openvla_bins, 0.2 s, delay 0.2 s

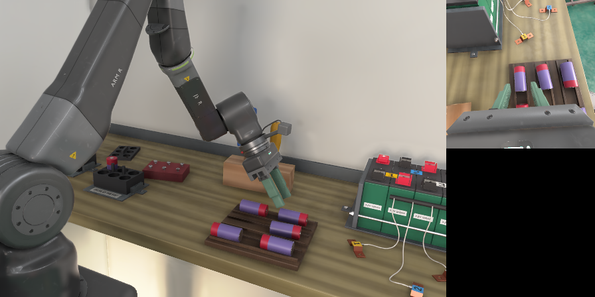R 136 113 915, 47 88 8, -41 29 -87, 43. Base. Camera 477, 4 -94 -33

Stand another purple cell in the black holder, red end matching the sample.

128 137 131 128 128 128 99 128 128 128
